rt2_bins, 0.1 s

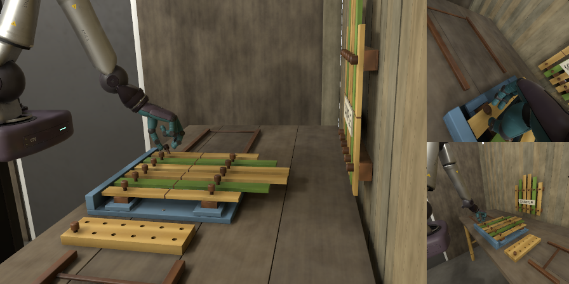R 421 189 69, 7 1 -100, 88 47 7, 23, tips 15 28 124, 24 66 126, 6 66 125, -10 41 64, -21 39 59. Base. Camera 837 -834 362, -25 93 -26, 97 25 -5

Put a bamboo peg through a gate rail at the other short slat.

0 128 128 132 128 128 128 196 128 128 128 128 128 128 128 128 128 128 128 128 128 128 128 128 128 128
